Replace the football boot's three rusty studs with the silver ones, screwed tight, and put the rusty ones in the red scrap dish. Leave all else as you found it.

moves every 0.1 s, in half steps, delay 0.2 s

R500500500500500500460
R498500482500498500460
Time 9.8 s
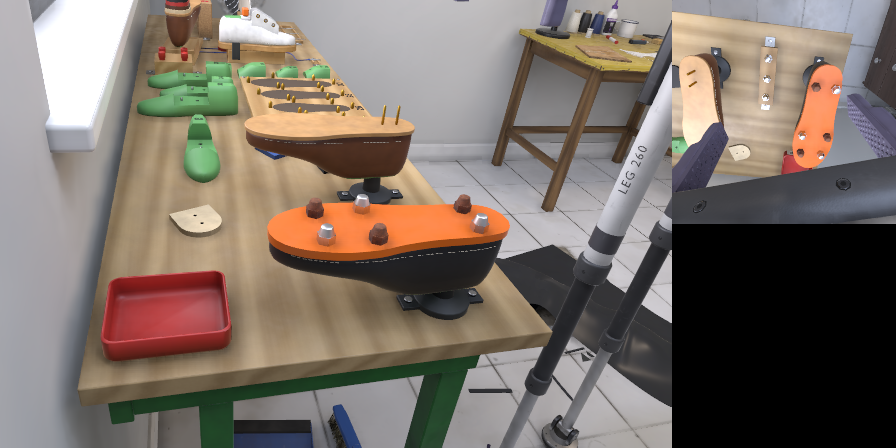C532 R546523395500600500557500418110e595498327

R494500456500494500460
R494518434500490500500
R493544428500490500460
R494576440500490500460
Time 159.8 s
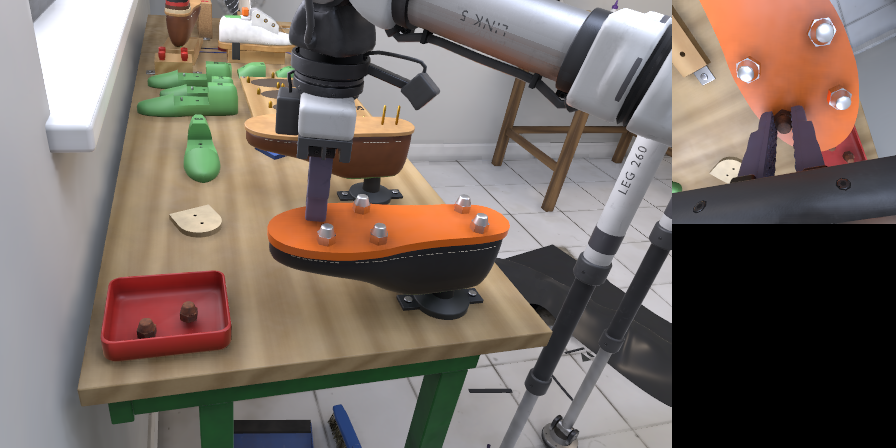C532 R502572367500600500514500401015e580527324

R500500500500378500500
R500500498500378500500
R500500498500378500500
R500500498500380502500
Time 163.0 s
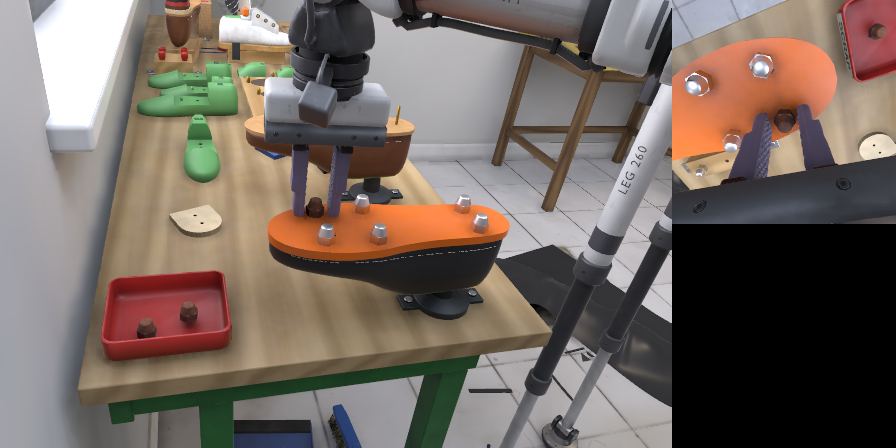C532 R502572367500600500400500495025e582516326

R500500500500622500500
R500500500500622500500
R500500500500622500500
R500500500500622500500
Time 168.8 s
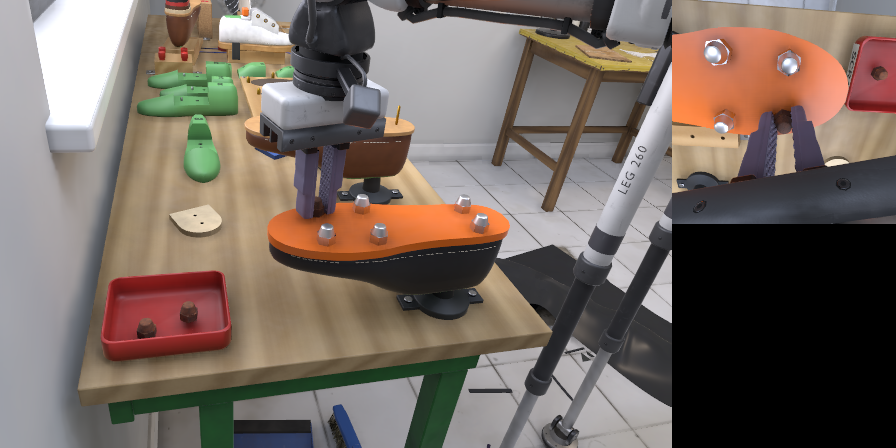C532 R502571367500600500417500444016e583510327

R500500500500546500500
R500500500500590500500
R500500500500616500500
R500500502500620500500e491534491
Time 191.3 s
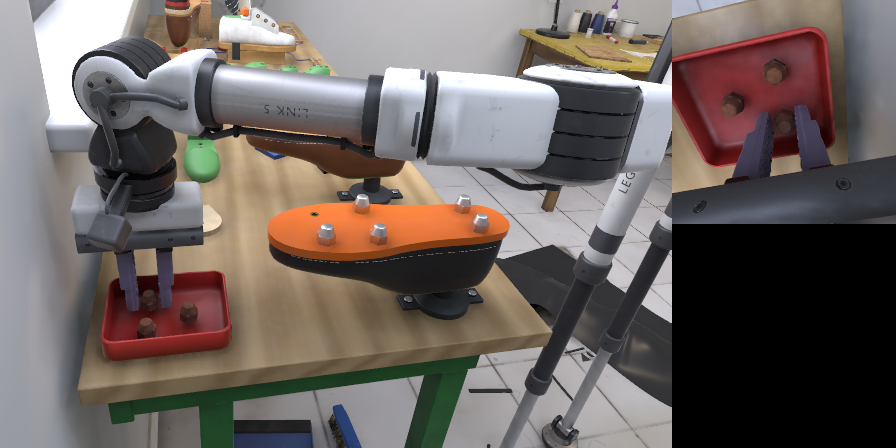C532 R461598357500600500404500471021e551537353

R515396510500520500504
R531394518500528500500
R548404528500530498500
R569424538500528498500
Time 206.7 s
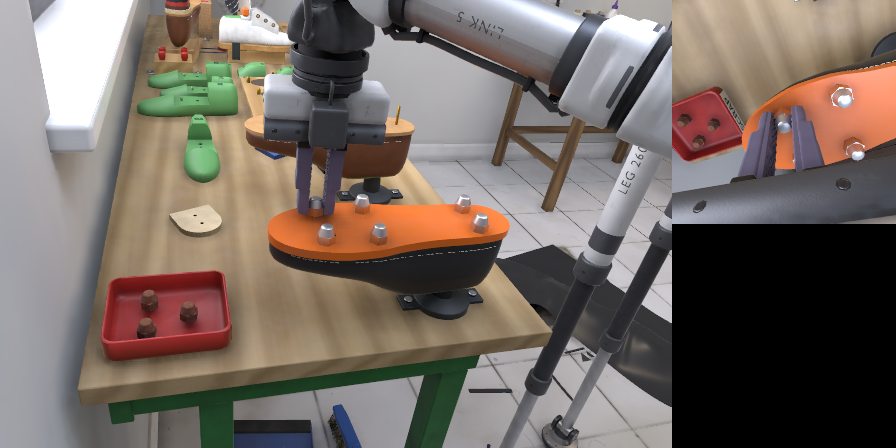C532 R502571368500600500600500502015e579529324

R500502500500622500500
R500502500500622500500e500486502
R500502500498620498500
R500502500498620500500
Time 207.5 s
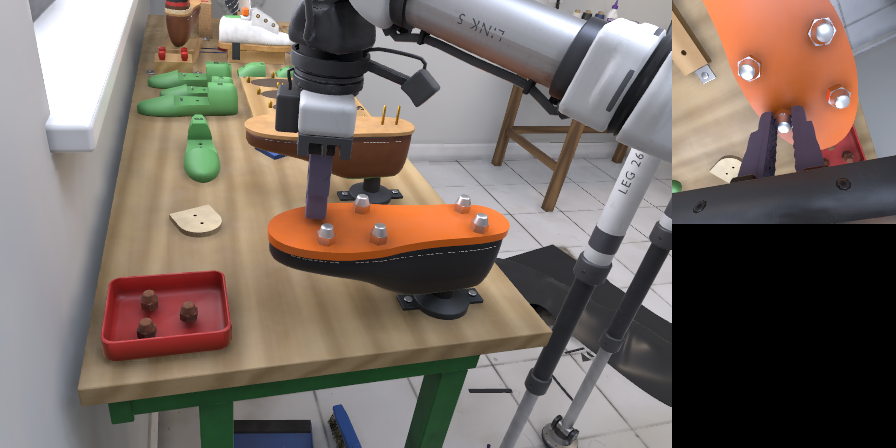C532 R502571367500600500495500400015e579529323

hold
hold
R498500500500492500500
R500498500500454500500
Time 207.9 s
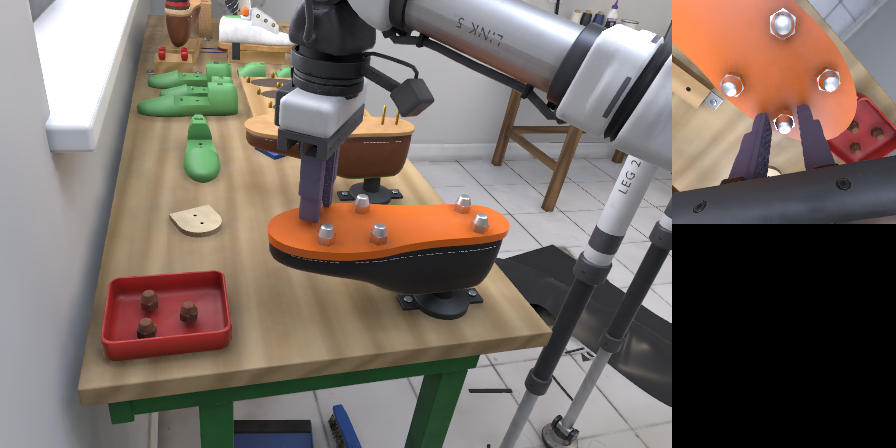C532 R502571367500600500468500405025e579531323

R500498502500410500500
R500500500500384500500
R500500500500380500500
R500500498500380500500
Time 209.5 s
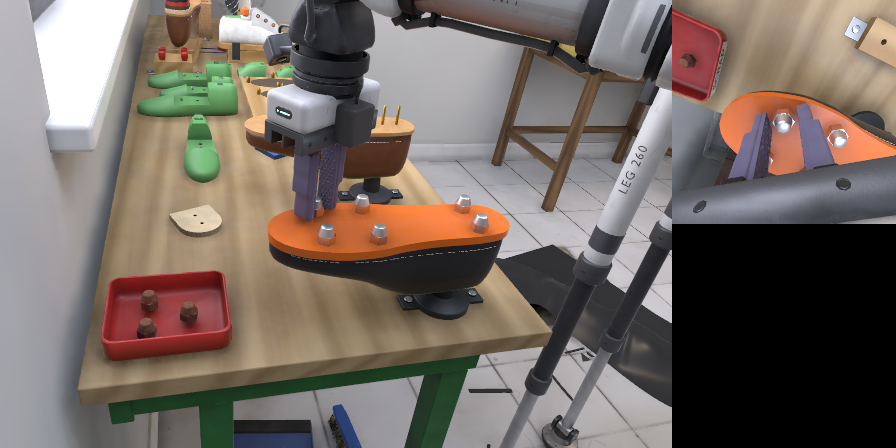C532 R502571367500600500554500584025e581517325

R500498500500378500500
R500500500500378502500e502494502
R500498500500380502500e500504498
R500500500500380502500
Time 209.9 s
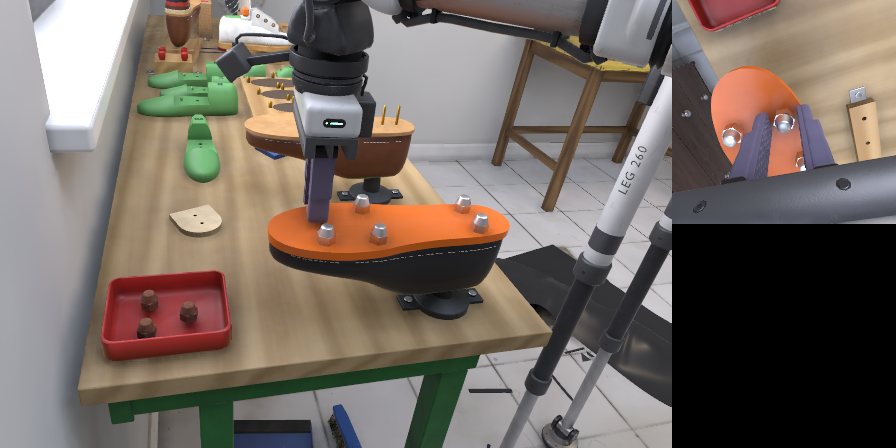C532 R502571367500600500474501596025e582514326

R500502500502378500500e500494502
R500500500500378500500e498502500
R500500500500384500500
R500500500500406500500e500498500
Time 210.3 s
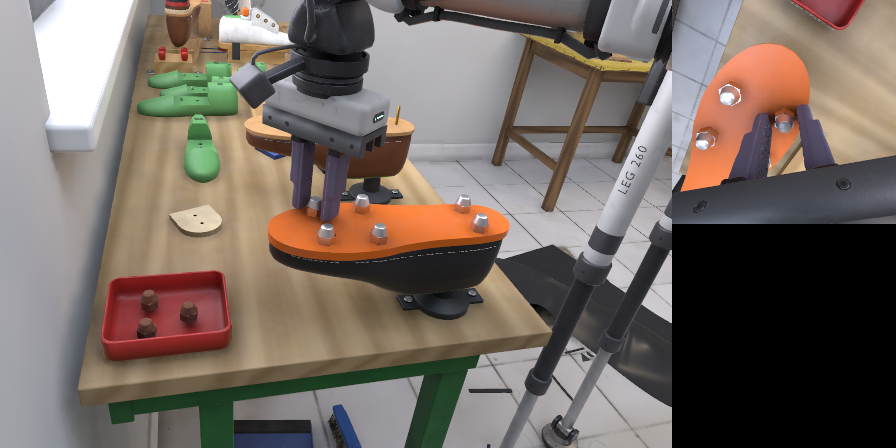C532 R502571368500600500411500545025e582513326

R500500500500432500482
R500500500500458500500
R500500500500476500500
R500500500500490500500
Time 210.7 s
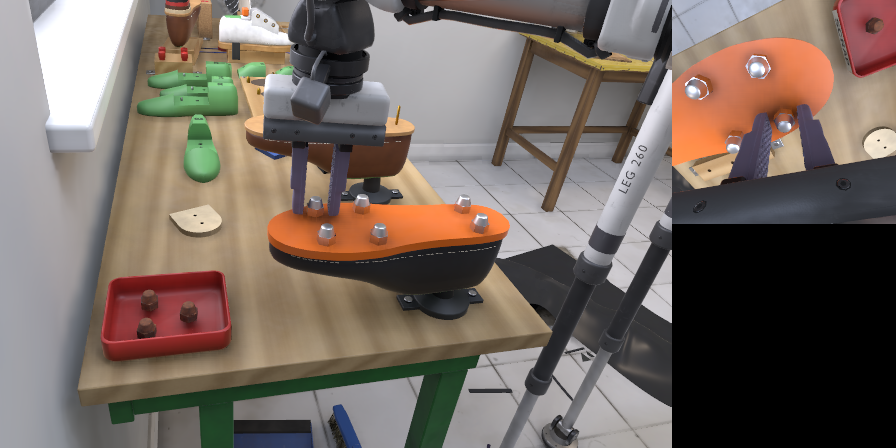C532 R502571368500600500401500487025e582513326

hold
hold
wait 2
R500500500500546500500
R500500500500592500500
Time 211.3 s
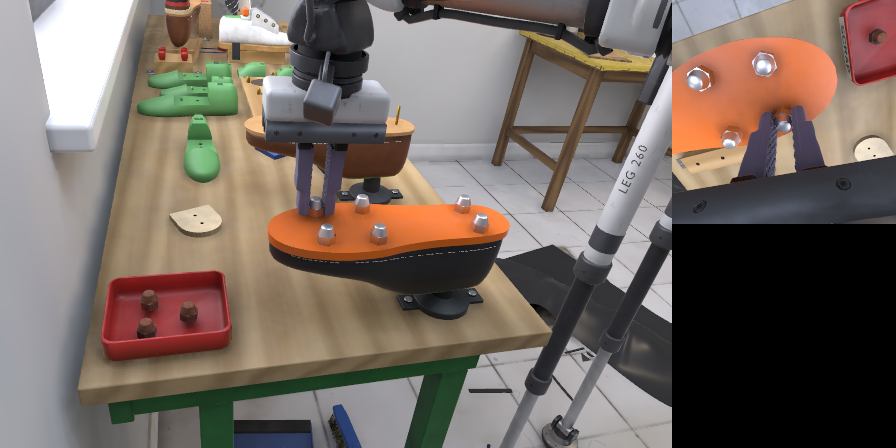C532 R502571368500600500402500480015e582512327

R500500500500618500500
R500500500500620500500
R500500500500622500500
R500500500500622500500
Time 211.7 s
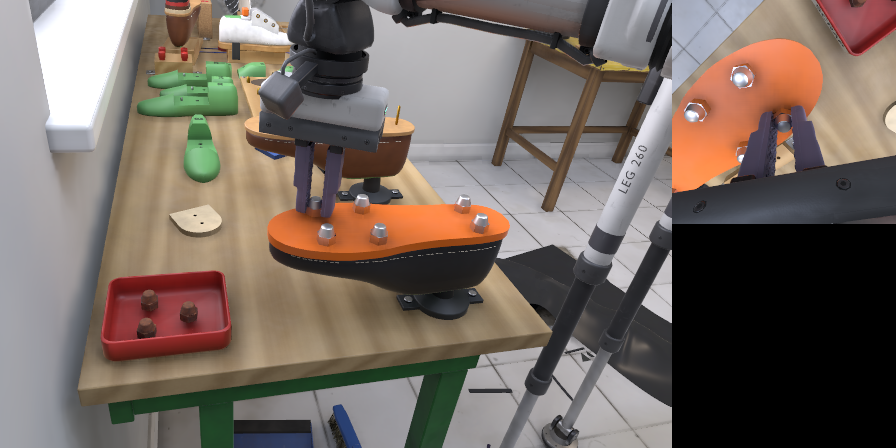C532 R502571368500600500404500530015e582515326

R500500500500622500500
R500500500500622500500
R500500500500620500500e494528497
R500500500500620500500
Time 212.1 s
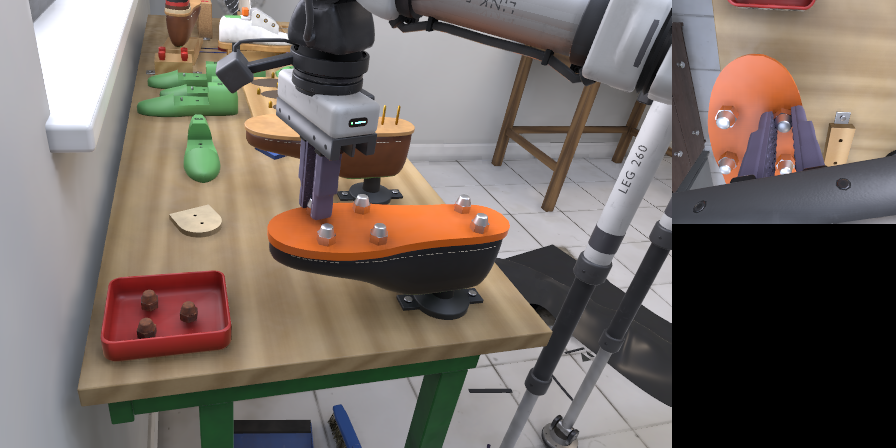C532 R502571368500600500458500591015e581520324

R500500500500622500500
R500500500498622500500
R500500500498622500500
R500500500500620498500
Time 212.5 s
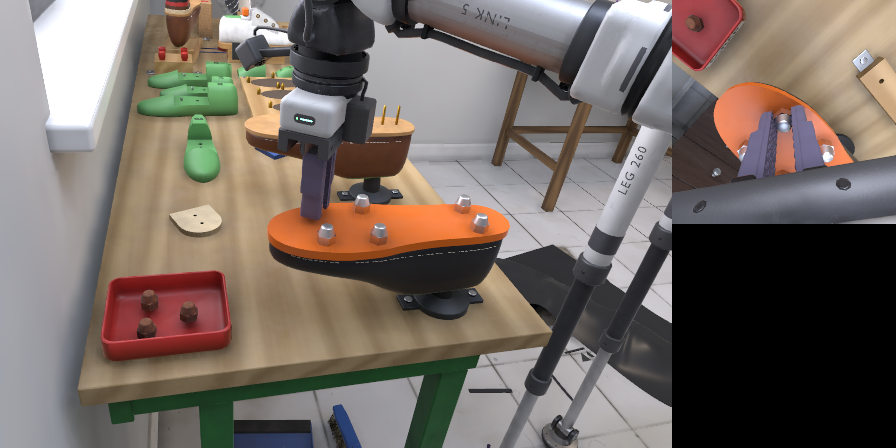C532 R502571367500600500539500592015e580525324

R500500500500620498500
R500500500500622500500
R500500500500622500500e500498500
R500500500500622500500e500486502
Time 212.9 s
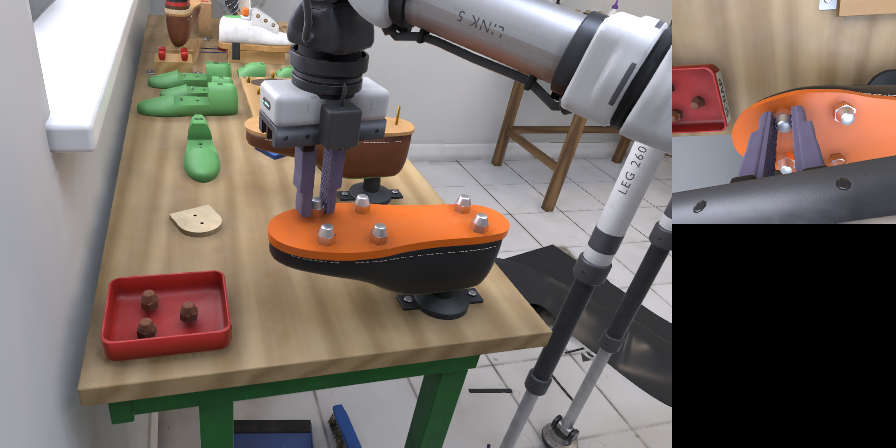C532 R502571367500600500594500533015e579528324

R500500500500620500500
R500500500500622500500
R500500500500622500500
R500500500498622500500
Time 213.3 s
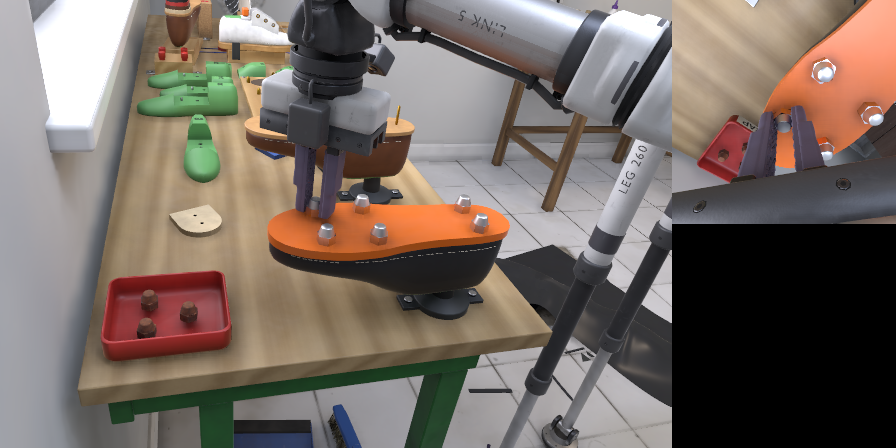C532 R502571367500600500588500452015e579528324

R500500500498620500500e500490502
R500500500500618500500
R500500500500600500500
R500500500500578498510
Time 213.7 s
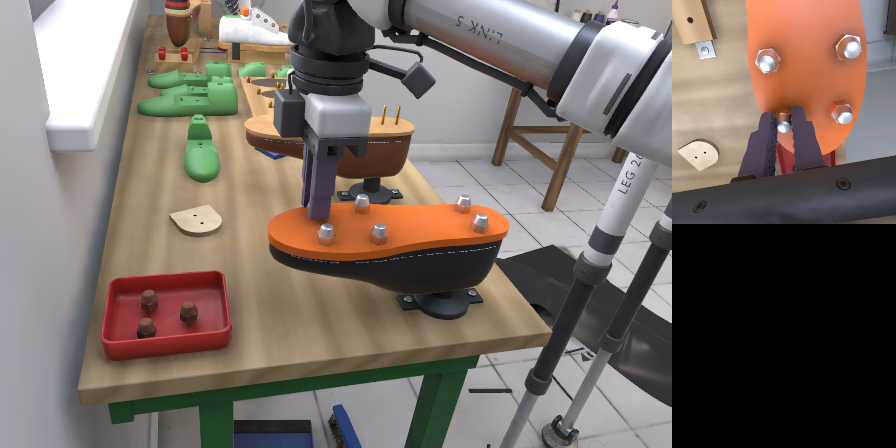C532 R502571367500600500524500403015e579529323

R500500500500544500500
R500500500500518500500
hold
hold
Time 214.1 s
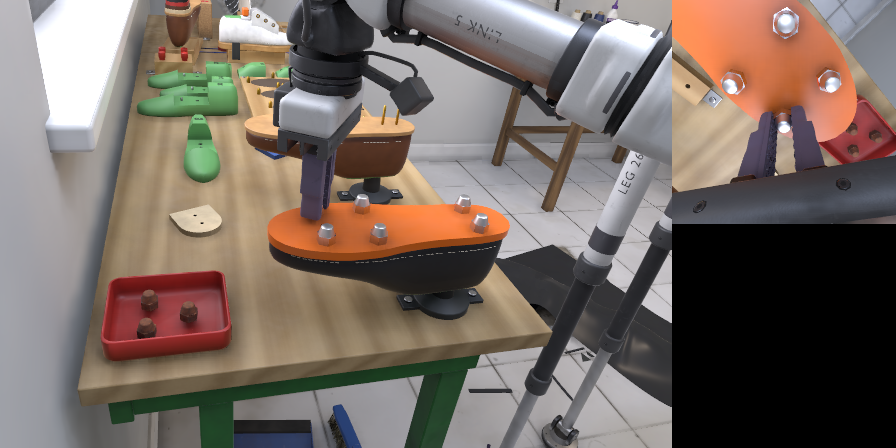C532 R502571367500600500469500405015e579530324

hold
R500500500500492500500
R500500500500454500500
R500500500500410500500
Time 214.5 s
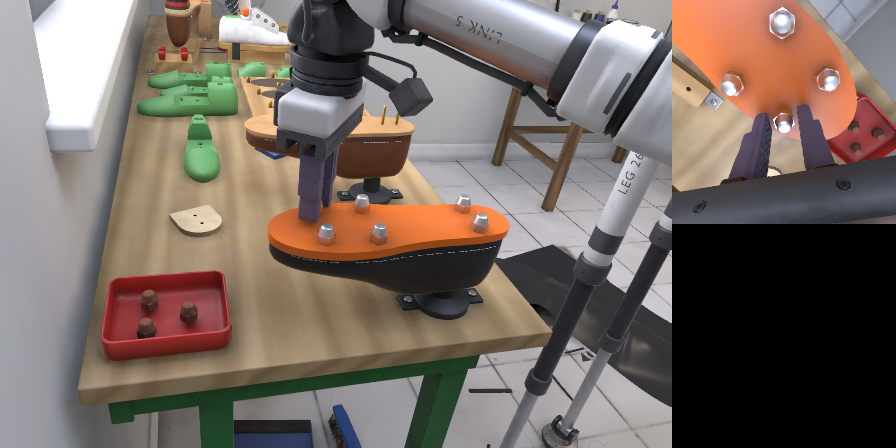C532 R502571367500600500468500405025e579530324

R500500500500384500500
R500500500500380500500
R500500500500378500500
R500500500500378500500
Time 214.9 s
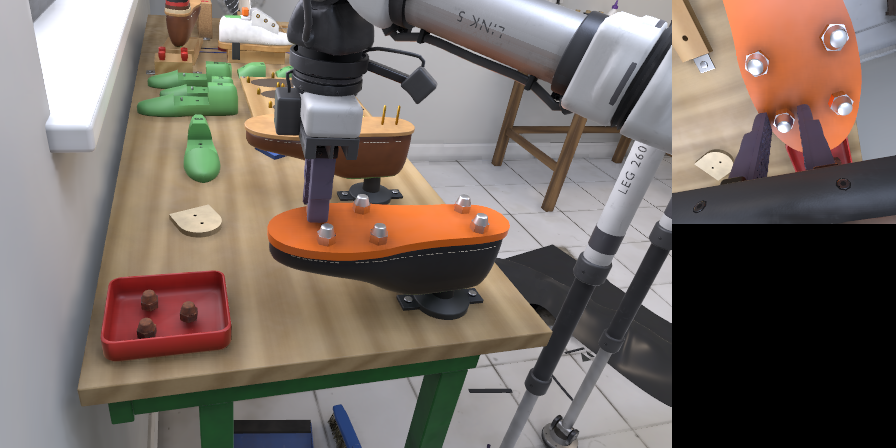C532 R502571367500600500527500404025e579528324

R502500500500378500500
R500500500500380500500e506472503
R500500500500380502500
R500500500500378502500
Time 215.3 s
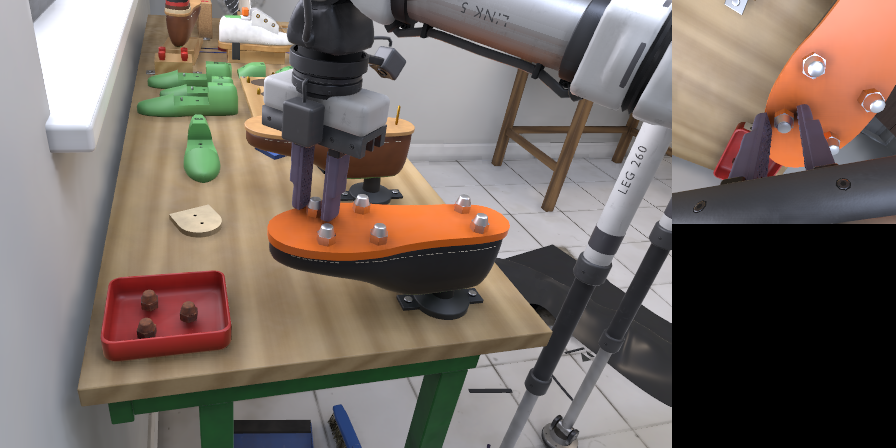C532 R502571368500600500590500456025e580524324

R500500498500378500500
R500500500500378500500
R500500500500380500500
R500500500500380502500
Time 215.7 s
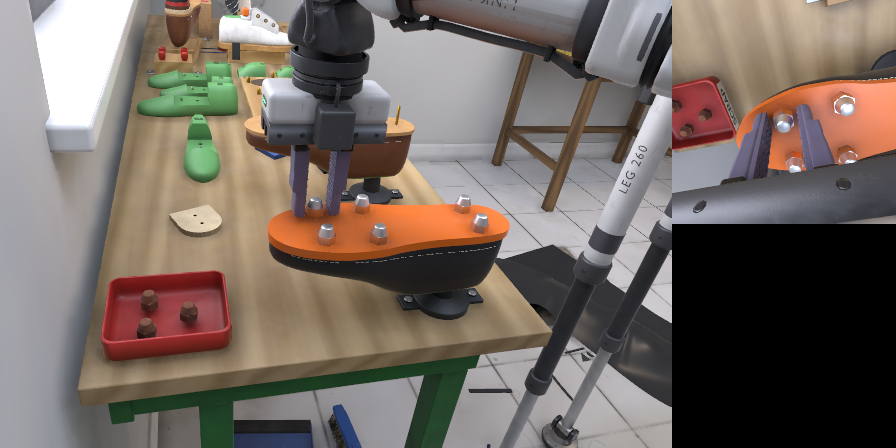C532 R502571367500600500593500537025e581518325

R500498498500378502500e504490501
R500500500500378500500e500500500
R500500502500380500500
R500500500500380500500e498498502
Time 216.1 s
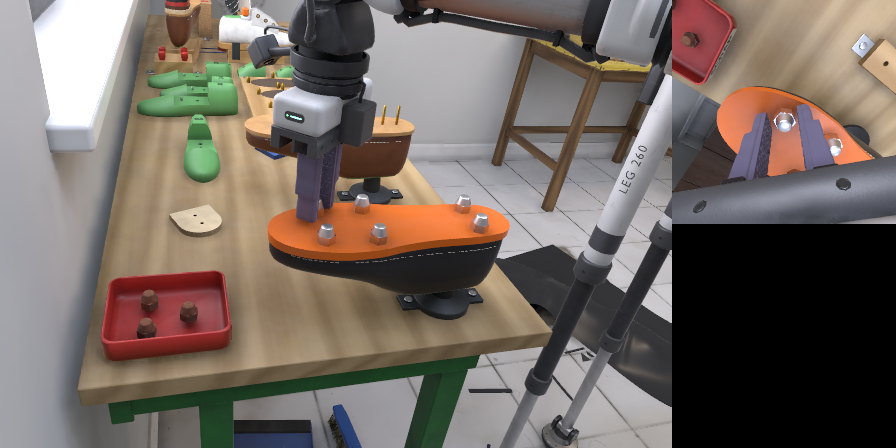C532 R502571367500600500535500594025e582514326

R500498500500378502500e502504498
R500502500500378502500
R500500500500380500500e500504498
R500500500500380500500e500506498
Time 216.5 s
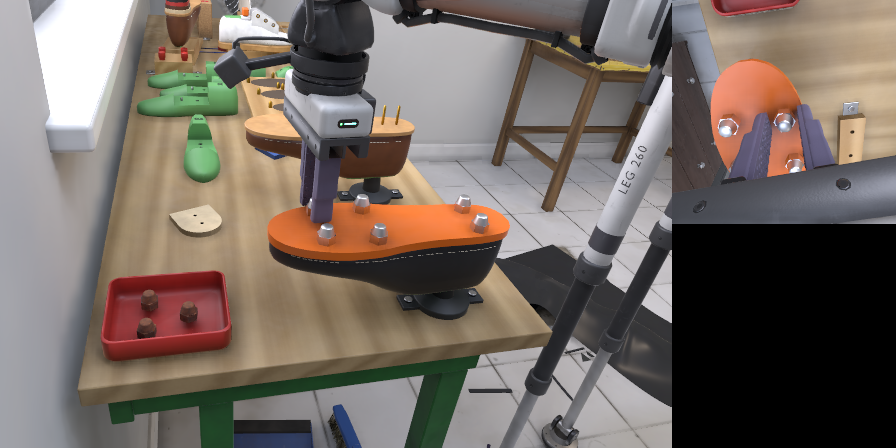C532 R502571367500600500454500589025e582514326

R500500500500378500500
R500500500500382500500e500502500
R500498502500406502500
R500502500500432500482e501508496
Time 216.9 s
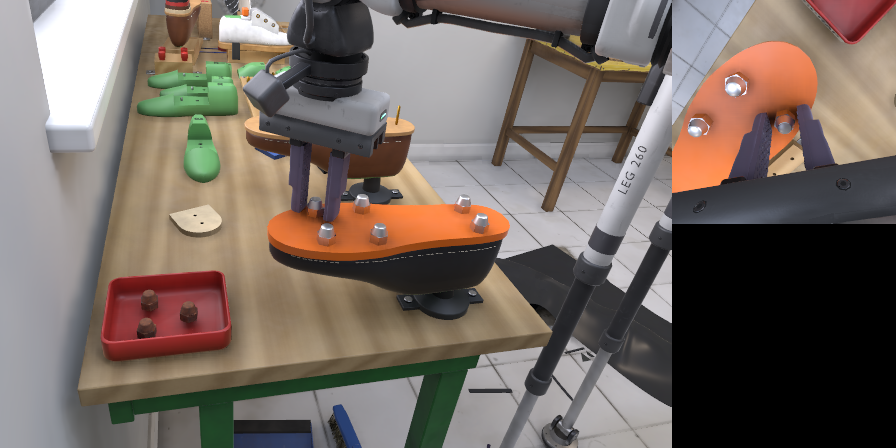C532 R502571367500600500403500526025e582514326

R500500498500458500500
R500500500500476500500
R500500500500490500500
hold
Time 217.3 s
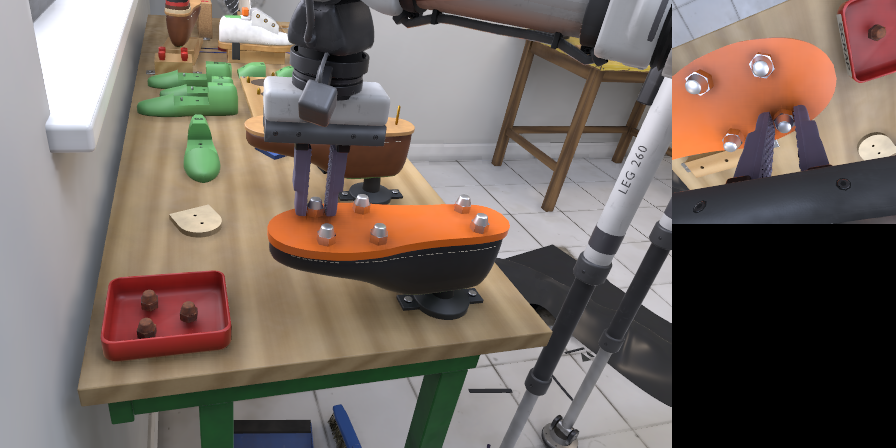C532 R502571367500600500401500483016e582515326

hold
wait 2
R500500500500546500500
R500500500500592500500
R500500500500620500500
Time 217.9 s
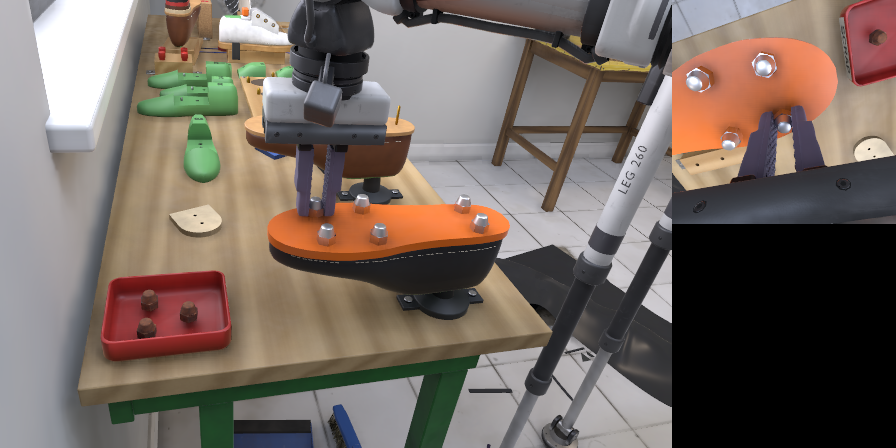C532 R502571367500600500402500480015e582514326

R500500500500620500500
R500500500500622500500
R500500500500622500500
R500500502500622500500
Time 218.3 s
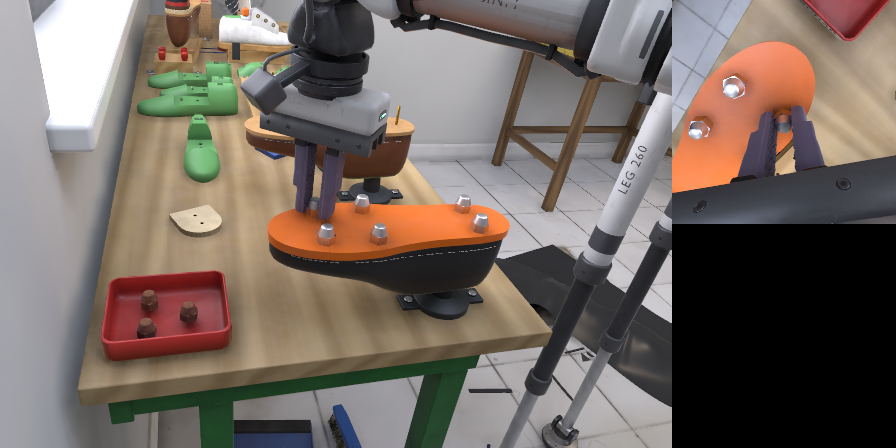C532 R502571367500600500413500549015e581518325

R500500502500620498500
R502500500500620498500
R502500500500622500500
R502500500500622500500e496526497
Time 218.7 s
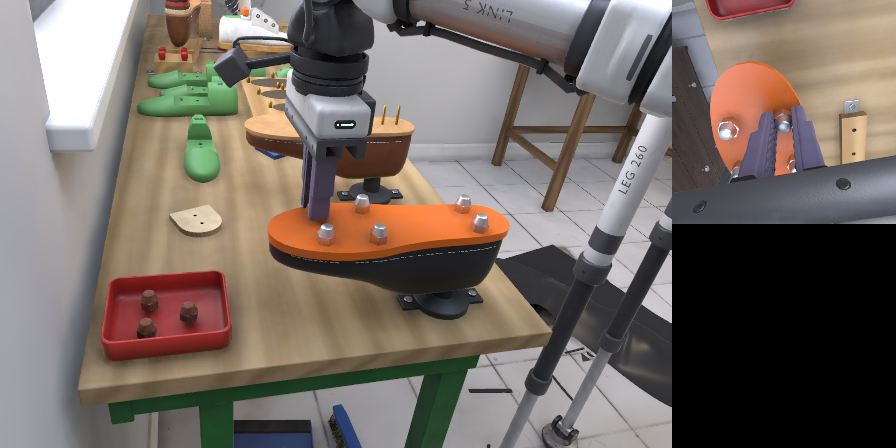C532 R502571367500600500478500597015e580523324

R502500500500622500500
R500500500500620500500
R500500500498620500500
R500500500500622500500
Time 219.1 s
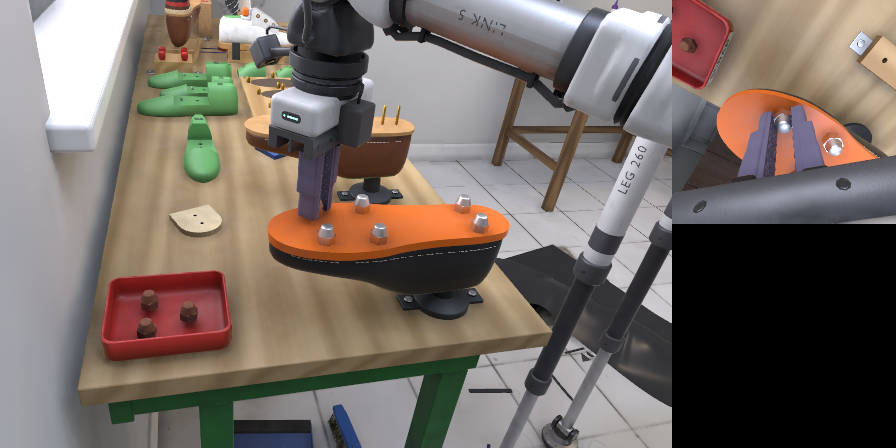C532 R502571367500600500557500582015e579527324

R500500500500622500500e500498500
R500500500498622500500e500488502
R500500500498620500500
R500500500500620498500
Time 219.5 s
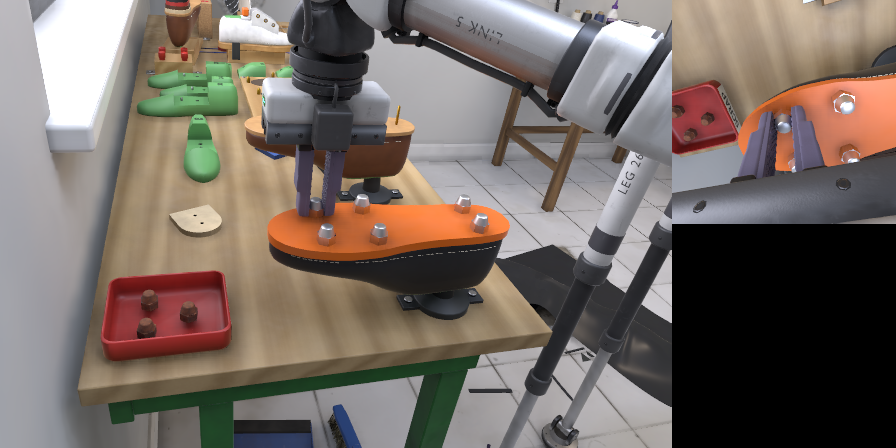C532 R502572368500600500599500513015e579529324

R500500500500622498500
R500500500500622500500
R500500500500622500500e500488502
R500500500500622500500
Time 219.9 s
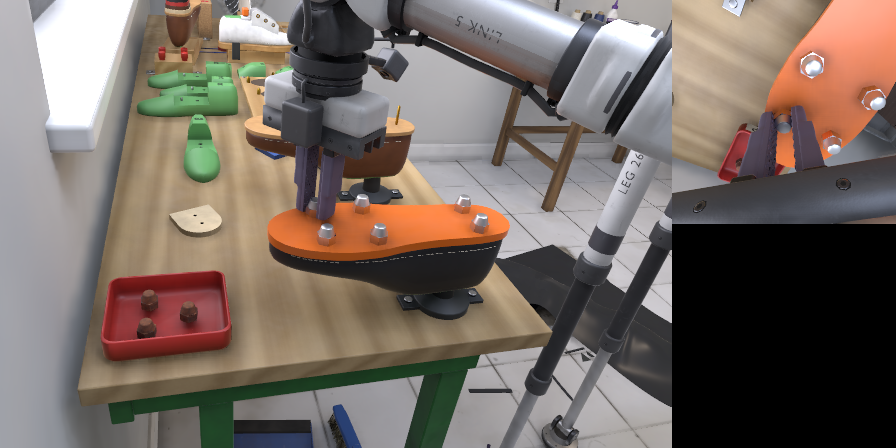C532 R502572367500600500576500435015e579530324

R500500500500618500500e502494500
R500500500500600500500
R500500500500576500510
R500500500500544500500
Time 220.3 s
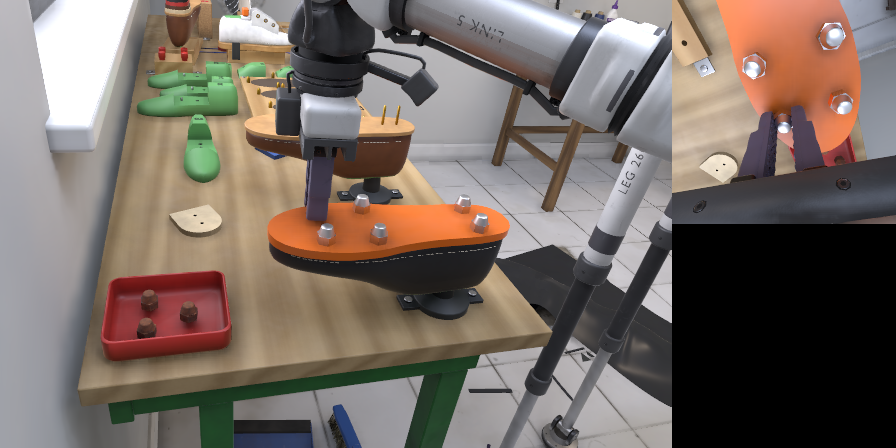C532 R502572367500600500504500400015e579529324

hold
hold
hold
hold
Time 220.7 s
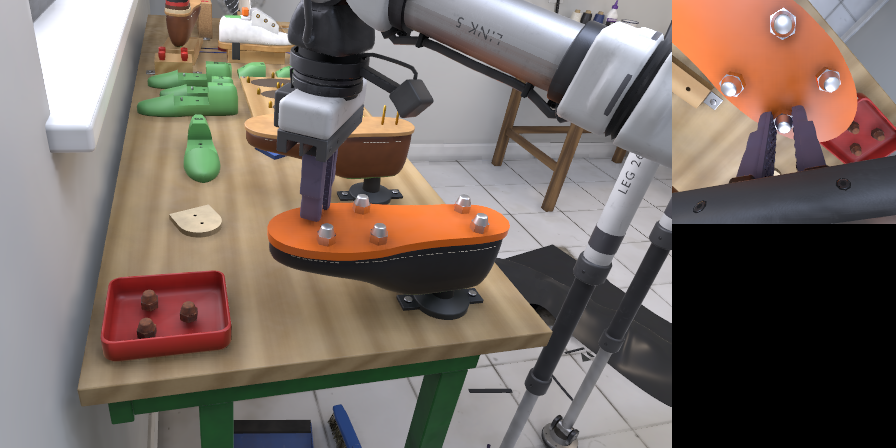C532 R502572367500600500468500405024e579530323

R500500500500492500500
R500500500500454500500
R500500500500412500500
R500500500500386500500
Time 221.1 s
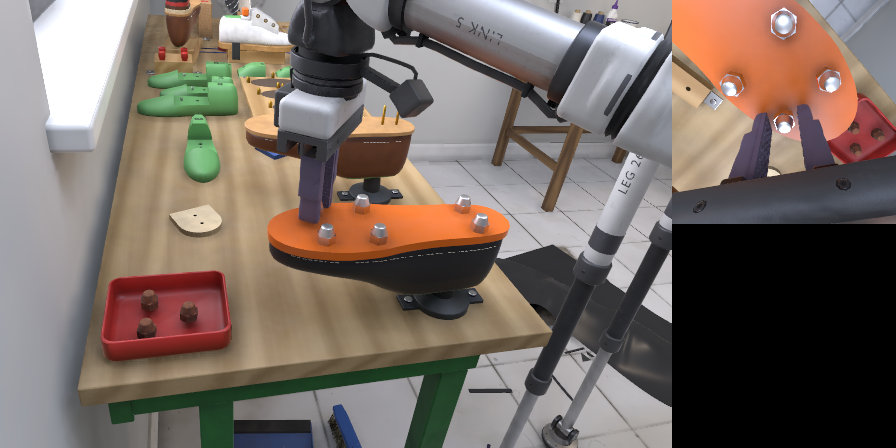C532 R502572367500600500470500405025e579530323

R500500500500380500500
R500500500500378500500
R500500500500378500500
R500500500500378500500
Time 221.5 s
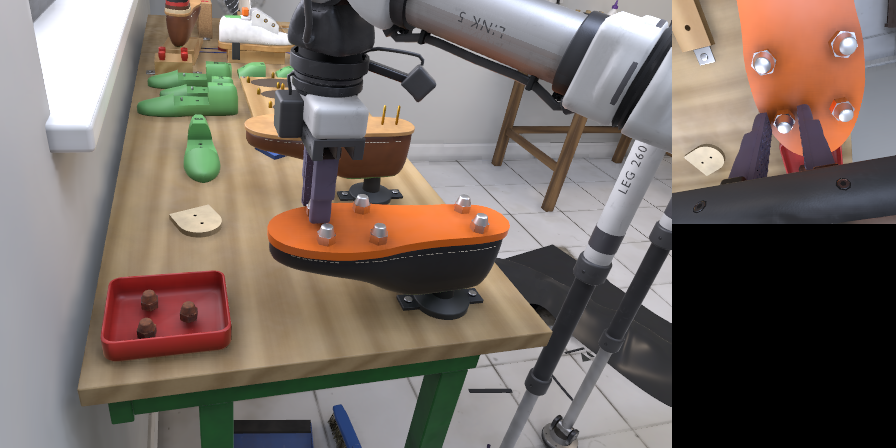C532 R502572368500600500537500407025e579527324

R500500500500378500500
R500500498500378502500
R500500498500380502500
R500498500500380500500
